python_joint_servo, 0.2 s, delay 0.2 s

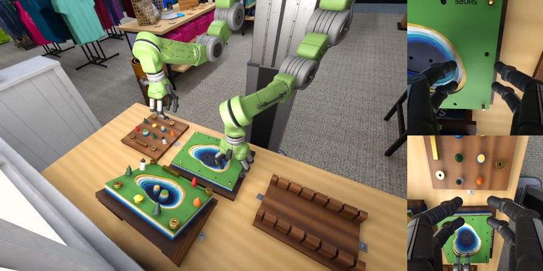R joints 7 -13 62 67 114 155 -77, 484 -249 173, 0 0 -100, -100 -6 0, 36, tips 18 -26 147, 18 26 147, -18 26 147, -18 -26 146. L joints -16 5 35 59 139 122 67, 521 70 60, 0 -2 -100, -5 100 -2, 55, tips 18 36 147, 18 -36 146, -18 -36 146, -18 36 146. Torso joints 827. Base. Camera 873 235 622, -55 -44 -71, -54 83 -10
right.servo_j([0.128, -0.222, 1.075, 1.165, 1.993, 2.703, -1.339])
right.gripper.move(0.036)
right.move_thumb(0.018, -0.026, 0.147)
right.move_index(0.018, 0.026, 0.147)
right.move_middle(-0.018, 0.026, 0.147)
right.move_ring(-0.018, -0.026, 0.146)
left.servo_j([-0.273, 0.082, 0.618, 1.027, 2.420, 2.136, 1.162])
left.gripper.move(0.055)
left.move_thumb(0.018, 0.036, 0.147)
left.move_index(0.018, -0.036, 0.146)
left.move_middle(-0.018, -0.036, 0.146)
left.move_ring(-0.018, 0.036, 0.146)
torso.move(0.827)
base.move(0.000, 0.000, 0.000)

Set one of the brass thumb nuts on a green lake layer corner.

right.servo_j([0.128, -0.216, 1.069, 1.163, 1.994, 2.702, -1.333])
left.servo_j([-0.274, 0.075, 0.627, 1.032, 2.414, 2.148, 1.156])
